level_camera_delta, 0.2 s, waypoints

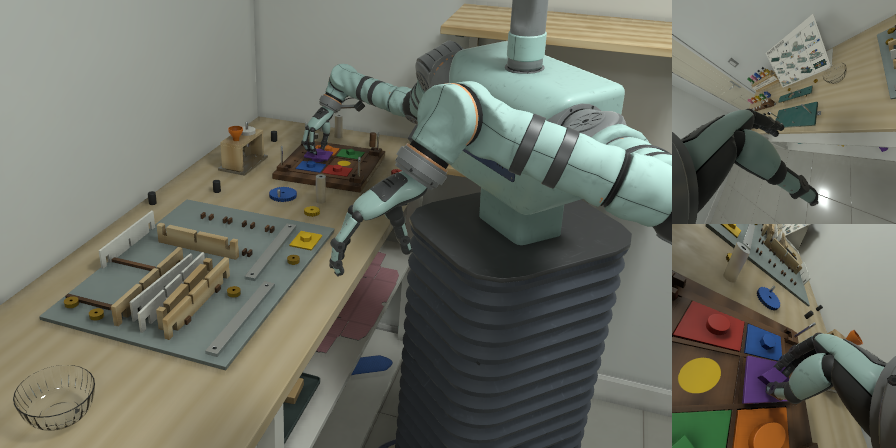R -38 778 1872, 0 100 0, -79 0 -62, 17, tips 13 24 105, 18 52 106, 3 54 105. L 54 466 776, 0 100 0, 91 0 42, 81, tips 13 10 103, 18 -89 104, 3 -90 105. Base. Camera 828, 1 48 88, 100 -2 0

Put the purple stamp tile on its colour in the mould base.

R500500500500500500485t502513497i499489496m501497499 L500500500500500500500 B500500500
